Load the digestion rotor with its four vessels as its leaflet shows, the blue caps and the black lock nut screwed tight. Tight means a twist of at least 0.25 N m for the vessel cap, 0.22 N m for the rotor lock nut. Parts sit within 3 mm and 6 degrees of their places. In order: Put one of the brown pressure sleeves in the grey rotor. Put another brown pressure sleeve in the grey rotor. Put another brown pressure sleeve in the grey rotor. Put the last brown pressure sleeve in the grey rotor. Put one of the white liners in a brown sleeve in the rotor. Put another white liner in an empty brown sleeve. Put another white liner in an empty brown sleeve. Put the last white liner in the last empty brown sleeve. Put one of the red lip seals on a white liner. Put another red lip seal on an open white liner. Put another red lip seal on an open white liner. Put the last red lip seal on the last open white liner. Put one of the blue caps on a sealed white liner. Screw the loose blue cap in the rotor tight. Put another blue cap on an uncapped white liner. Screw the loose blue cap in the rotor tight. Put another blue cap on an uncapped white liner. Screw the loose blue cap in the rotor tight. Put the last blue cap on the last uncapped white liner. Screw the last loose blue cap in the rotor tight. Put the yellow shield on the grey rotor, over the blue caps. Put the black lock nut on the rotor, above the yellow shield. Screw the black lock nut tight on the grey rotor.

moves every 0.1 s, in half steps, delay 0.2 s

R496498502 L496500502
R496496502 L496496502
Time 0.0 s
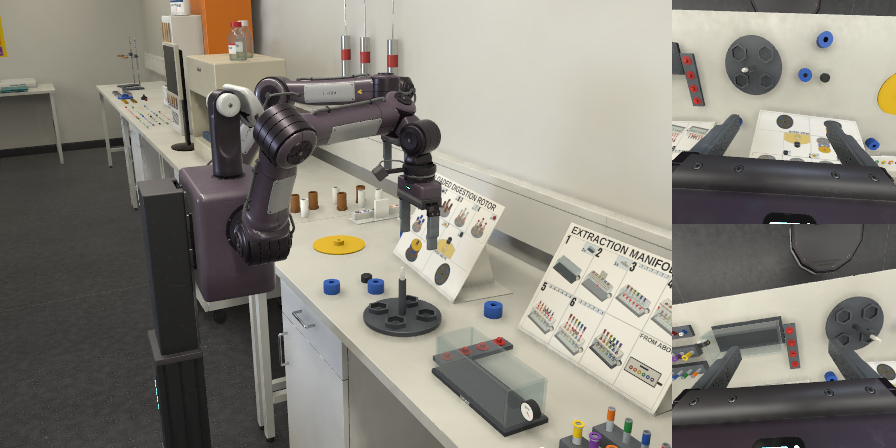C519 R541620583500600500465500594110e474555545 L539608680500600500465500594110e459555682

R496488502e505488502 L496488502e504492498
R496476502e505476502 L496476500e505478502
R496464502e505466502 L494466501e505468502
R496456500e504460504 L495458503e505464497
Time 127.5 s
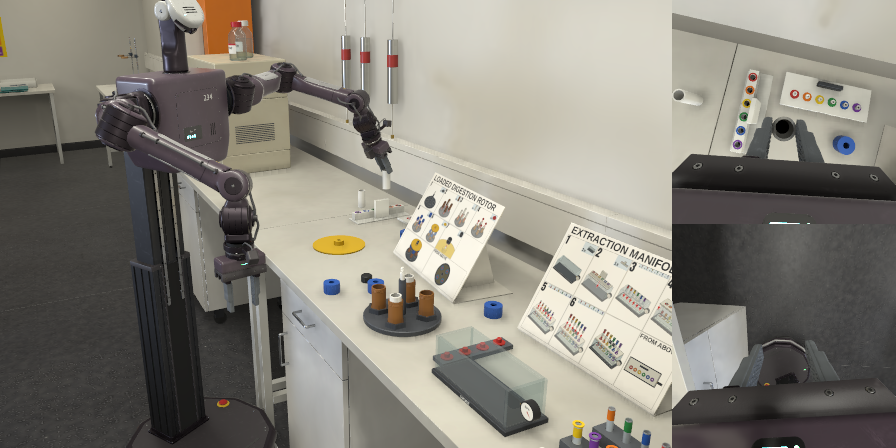C519 R442668605500600500416500446053e377563621 L545650840539589523550500413029e451563851

L492502387500520500500
L491502388500520500500
L487502390498520501500
L486502388497520499500
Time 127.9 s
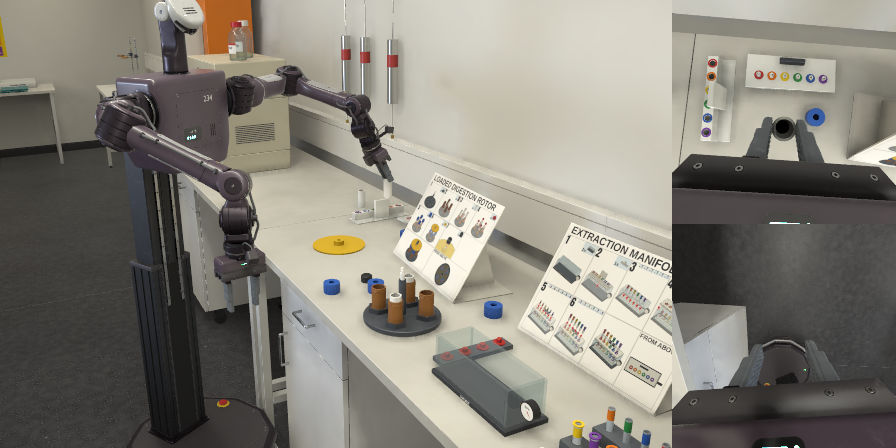C519 R442668605500600500416500446053e377563620 L544651813543589516534500406029e458565848

L484504389500520500500
L483504390500518500500
L483502390500518500500
L481502391500520500500
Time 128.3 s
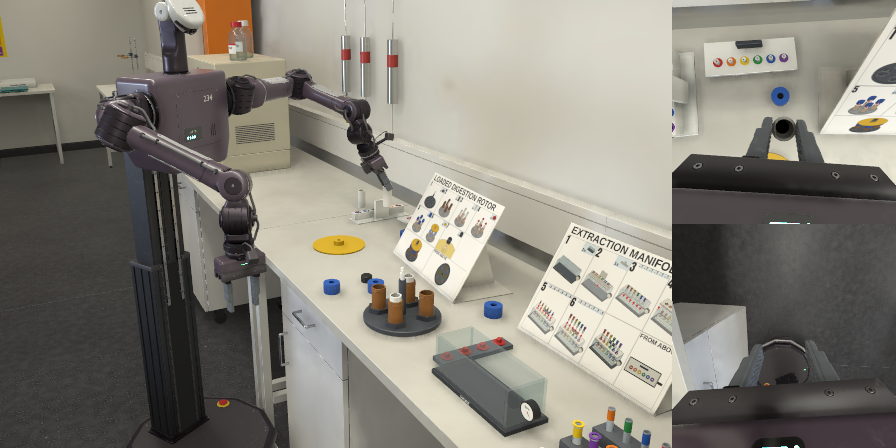C519 R442668605500600500416500446053e377563620 L541652791544589510522500402029e467569842

L481502391500520500500
L480502389500520500500e554514439
L480502389499520498500e552508434
L483500390499520498500e548512431
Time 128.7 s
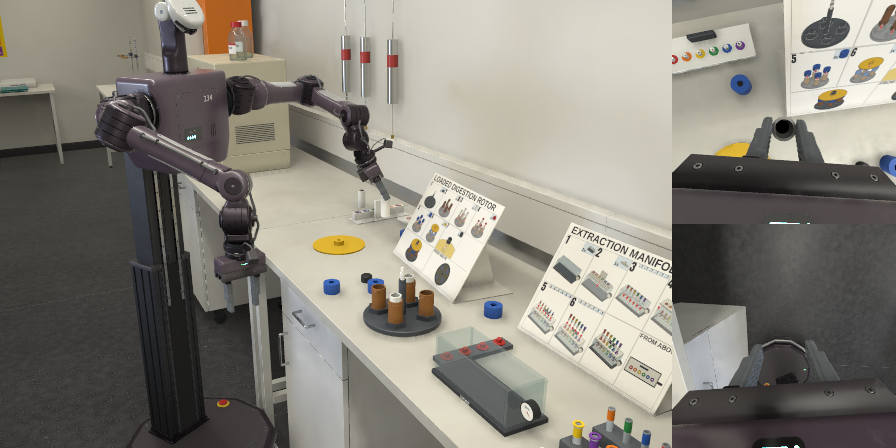C519 R442668605500600500416500446053e377563620 L537653767545589503507500400029e477572831

L481502391500520500500
L483502390500520500500
L483502390500520500500
L483500390498520501500
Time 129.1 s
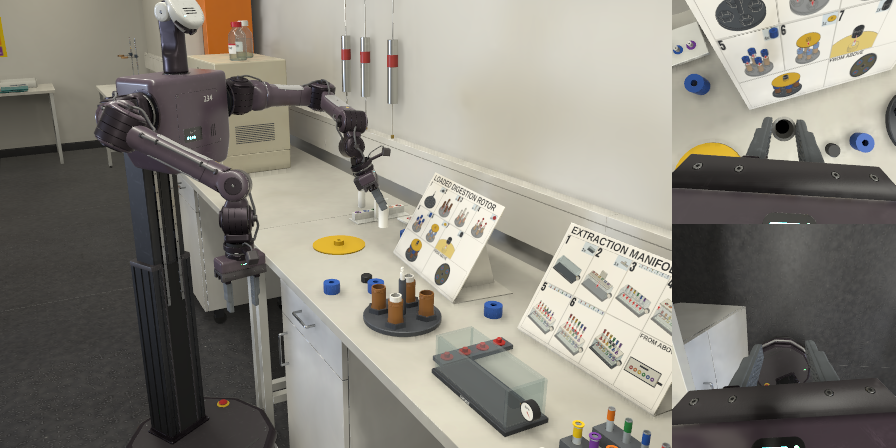C519 R442668605500600500416500446053e377563620 L534653742545589496491500400029e487575816

L484500389498518501500
L484500389499518498500
L483498390499520498500e517502409
L485498391499520498500
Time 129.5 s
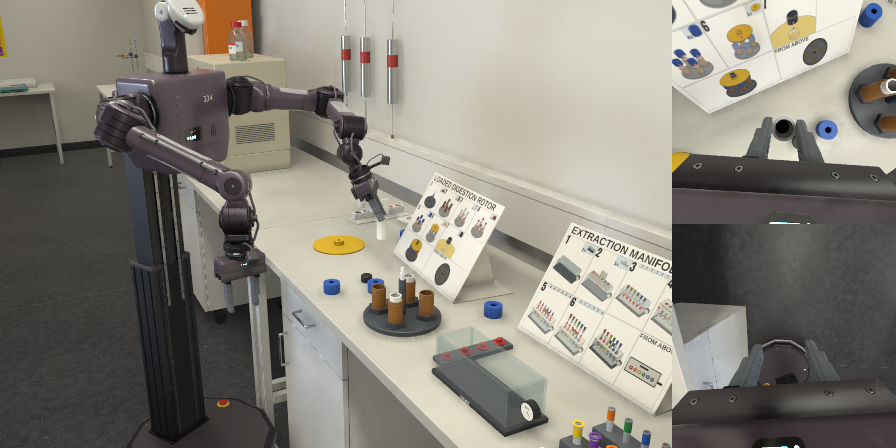C519 R441668605500600500416500446053e377563620 L531654718544589490477500403029e493578798

L488498392500520500500
L485500391500520500500
L485498391497520499500
L485500391497520499500
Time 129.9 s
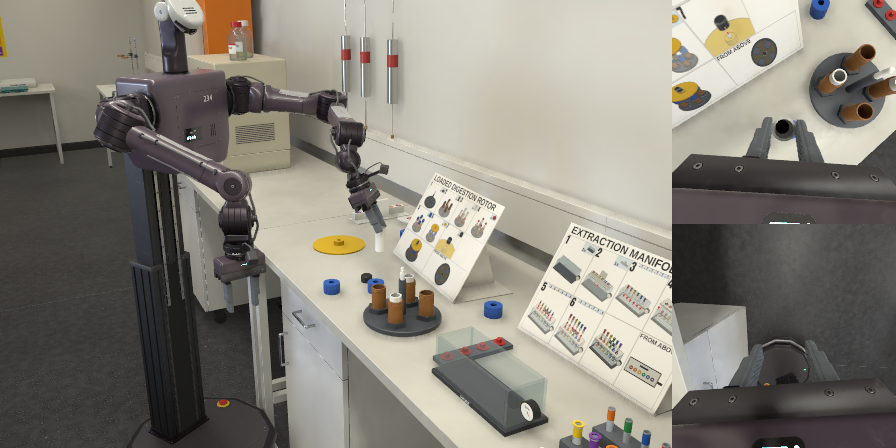C519 R441668605500600500416500446053e377562620 L529655693542589483463500407029e494579778

L488504392500520500500
L487506395500518500500
L488510405499512498500
L491516420
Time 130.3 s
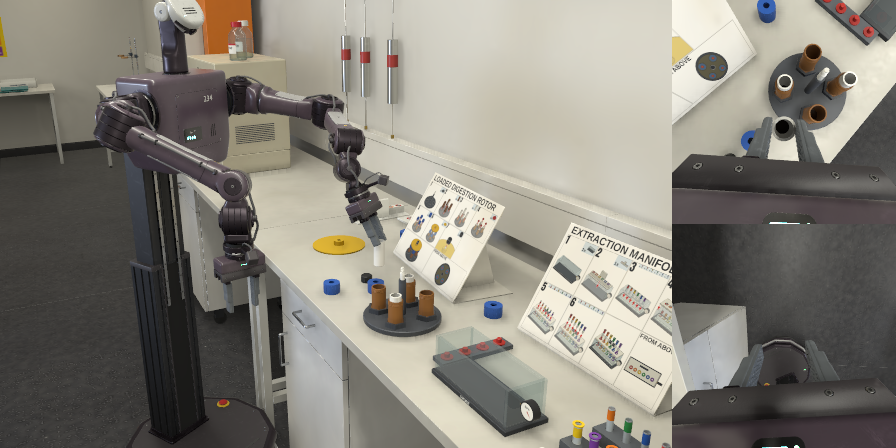C519 R441668605500600500416500446053e377562620 L526656668538589477449500414029e490579757

L494520447
L495520473
L499512494
hold
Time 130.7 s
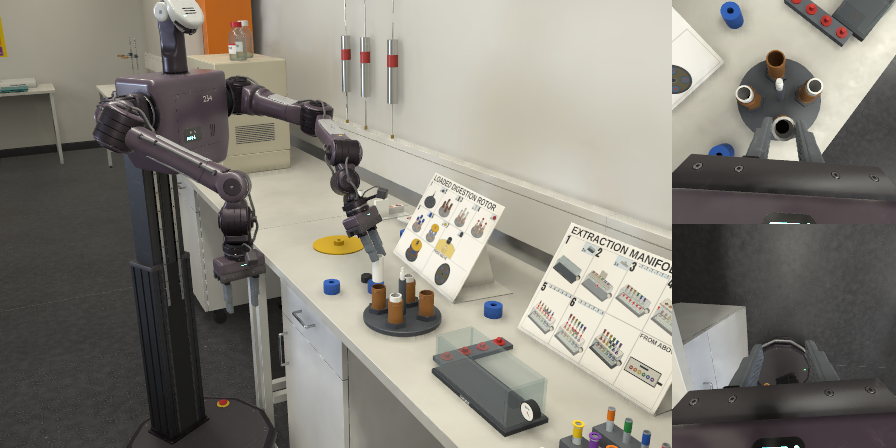C519 R441668605500600500416500446053e377562620 L525660654539589477448500415029e482581743

hold
hold
hold
hold
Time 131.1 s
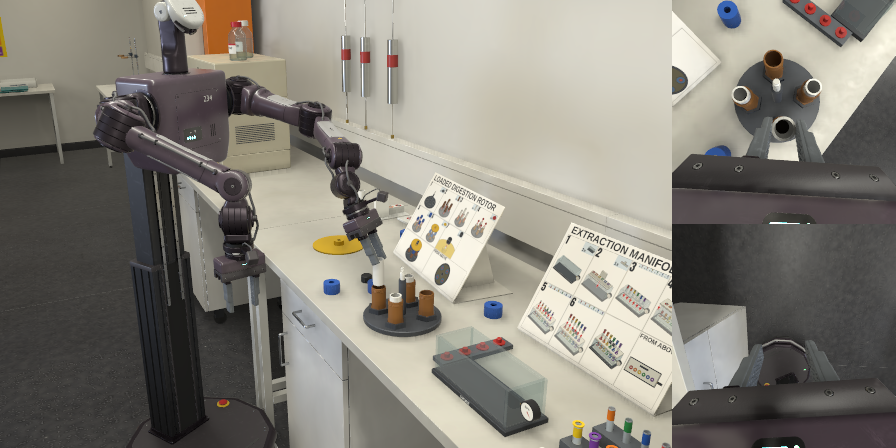C519 R441668605500600500416500446053e377562620 L525661655539589476448500415029e482582743

L498498505
L500500509
hold
L499498507
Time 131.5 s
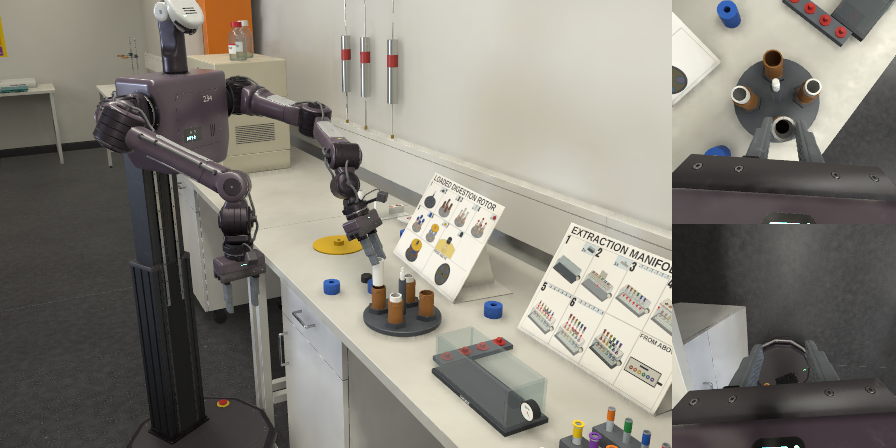C519 R441668605500600500416500446053e377562620 L525661655539589476448500415029e482582743

hold
hold
L500498504
L500500504
L498502505
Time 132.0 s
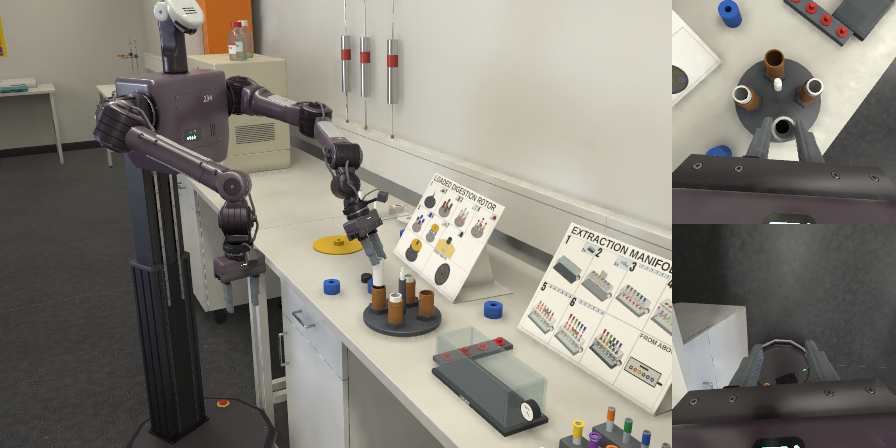C519 R441668605500600500416500446053e377562620 L525661655539589476448500415029e482582744

L498504505
L498506505
L497510504
L497512504
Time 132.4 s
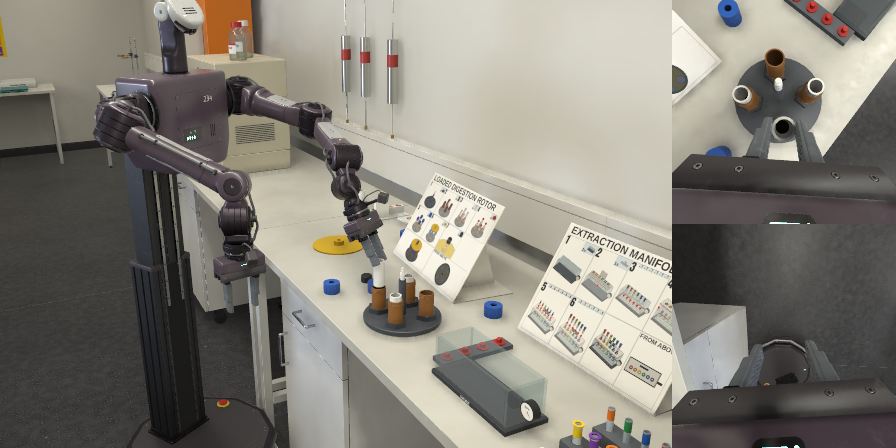C519 R441668605500600500416500446053e377562620 L525663655539589476448500415029e482582743

L498514505
L498520505
L498526505
L497528504
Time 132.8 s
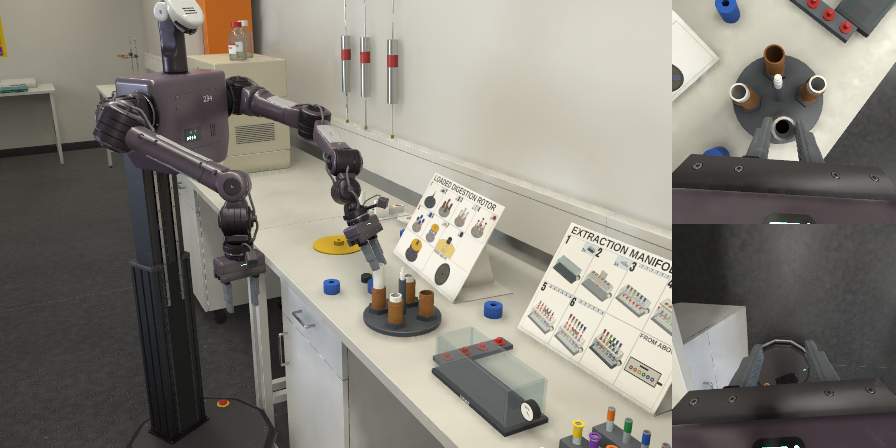C519 R441668605500600500416500446053e377562620 L525667655539589476448500415029e481584743

L499528503
L497530504
L498528505
L498520505
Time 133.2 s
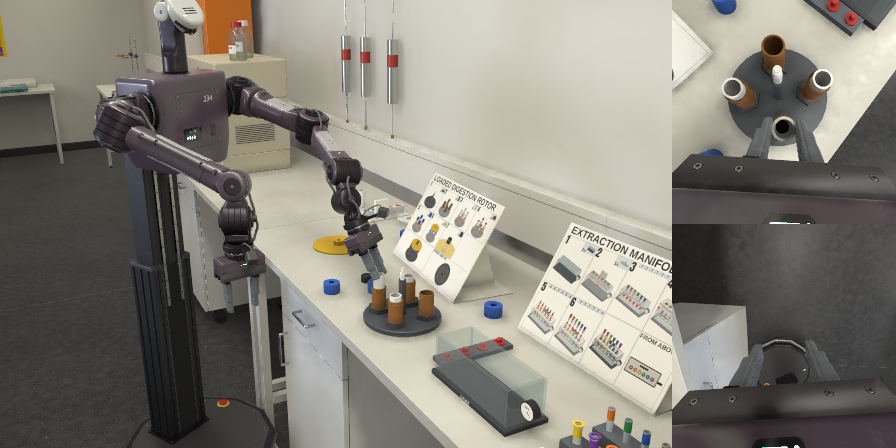C519 R441668605500600500416500446053e377562620 L525674655539589477448500415029e479588741

L498512505498500501515
L498506505
hold
hold
